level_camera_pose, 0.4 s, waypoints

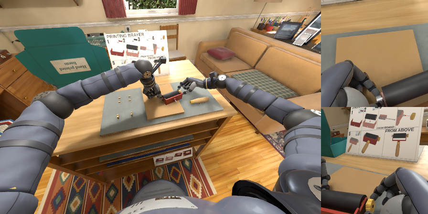R 120 417 500, -73 65 -23, -44 -18 88, 9, tips 15 29 124, 16 63 125, 6 44 72, -10 41 64, -21 40 57. L -1 415 439, 53 83 -18, 47 -45 -76, 2, tips 16 -34 124, 17 -58 124, 7 -45 63, -11 -43 56, -22 -42 51. Head -8 49. Camera 468, 0 75 67, 100 0 0
R530604375427565477456482588009t500500500i500500500m500500500r500500500l500500500 L500604360553583482547455424002t500500500i500500500m500500500r500500500l500500500 E500500

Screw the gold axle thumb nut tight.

R530604375444564447458533584000t502515495i502486496m500500496r500500496l501501497 L500604359520590539550525417001t501486495i502513495m500500501r501501501l501501500
